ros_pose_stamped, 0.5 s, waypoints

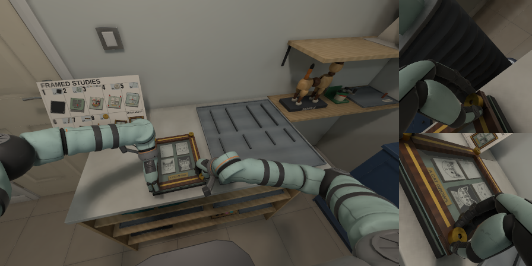R 388 -91 55, 0 1 -100, 91 41 0, 15, tips 11 25 104, 21 52 105, 6 53 105. L 385 88 56, 0 -1 -100, 99 16 0, 15, tips 15 -26 104, 20 -55 105, 4 -54 105. Base. Head -12 42. Camera 106 -17 592, 68 -15 -72, -20 -98 1
right_pose: {position: {x: 0.3878, y: -0.0914, z: 0.0545}, orientation: {x: -0.541, y: -0.841, z: -0.004, w: 0.003}}
right_gripper: {position: 0.0155}
right_thumb: {thumb_x: 0.0110, thumb_y: 0.0246, thumb_z: 0.1042}
right_index: {index_x: 0.0214, index_y: 0.0520, index_z: 0.1051}
right_middle: {middle_x: 0.0055, middle_y: 0.0533, middle_z: 0.1048}
left_pose: {position: {x: 0.3852, y: 0.0884, z: 0.0557}, orientation: {x: 0.650, y: 0.760, z: -0.002, w: 0.002}}
left_gripper: {position: 0.0152}
left_thumb: {thumb_x: 0.0145, thumb_y: -0.0265, thumb_z: 0.1041}
left_index: {index_x: 0.0200, index_y: -0.0549, index_z: 0.1050}
left_middle: {middle_x: 0.0035, middle_y: -0.0537, middle_z: 0.1046}
base: {forward: 0.0000, left: 0.0000, turn_left: 0.000}
head: {pan: -0.201, tilt: 0.742}

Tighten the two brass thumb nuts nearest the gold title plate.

right_pose: {position: {x: 0.3884, y: -0.0923, z: 0.0540}, orientation: {x: -0.673, y: -0.740, z: -0.003, w: 0.003}}
right_gripper: {position: 0.0001}
right_thumb: {thumb_x: 0.0181, thumb_y: 0.0542, thumb_z: 0.0908}
right_index: {index_x: 0.0181, index_y: 0.0384, index_z: 0.1001}
right_middle: {middle_x: 0.0049, middle_y: 0.0388, middle_z: 0.0979}
left_pose: {position: {x: 0.3845, y: 0.0878, z: 0.0563}, orientation: {x: 0.767, y: 0.642, z: 0.002, w: 0.003}}
left_gripper: {position: 0.0002}
left_thumb: {thumb_x: 0.0147, thumb_y: -0.0545, thumb_z: 0.0911}
left_index: {index_x: 0.0179, index_y: -0.0410, index_z: 0.1004}
left_middle: {middle_x: 0.0042, middle_y: -0.0410, middle_z: 0.0991}
base: {forward: -0.0002, left: 0.0000, turn_left: 0.000}
